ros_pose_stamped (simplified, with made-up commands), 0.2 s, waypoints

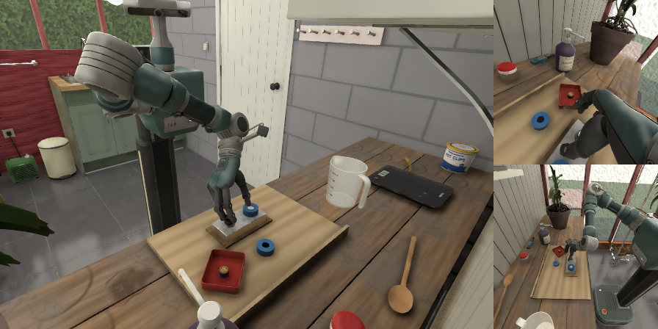R 513 -61 101, 38 11 -92, 30 -95 1, 67, tips 15 3 125, 23 85 126, 6 85 125, -10 40 66, -21 39 59. Base. Camera 926 -426 507, -65 61 -45, 67 74 3
pose: {position: {x: 0.5133, y: -0.0609, z: 0.1009}, orientation: {x: -0.967, y: -0.150, z: -0.203, w: 0.024}}
gripper: {position: 0.0666}
thumb: {thumb_x: 0.0148, thumb_y: 0.0033, thumb_z: 0.1248}
index: {index_x: 0.0234, index_y: 0.0851, index_z: 0.1256}
middle: {middle_x: 0.0061, middle_y: 0.0848, middle_z: 0.1253}
ring: {ring_x: -0.0100, ring_y: 0.0404, ring_z: 0.0658}
little: {little_x: -0.0215, little_y: 0.0392, little_z: 0.0594}
base: {forward: 0.0000, left: 0.0000, turn_left: 0.000}

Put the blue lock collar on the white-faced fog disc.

pose: {position: {x: 0.5353, y: -0.0564, z: 0.0931}, orientation: {x: -0.966, y: -0.211, z: -0.147, w: 0.028}}
gripper: {position: 0.0580}
thumb: {thumb_x: 0.0149, thumb_y: 0.0086, thumb_z: 0.1241}
index: {index_x: 0.0234, index_y: 0.0831, index_z: 0.1256}
middle: {middle_x: 0.0061, middle_y: 0.0822, middle_z: 0.1254}
ring: {ring_x: -0.0100, ring_y: 0.0404, ring_z: 0.0648}
little: {little_x: -0.0208, little_y: 0.0390, little_z: 0.0587}
base: {forward: -0.0008, left: -0.0004, turn_left: 0.000}
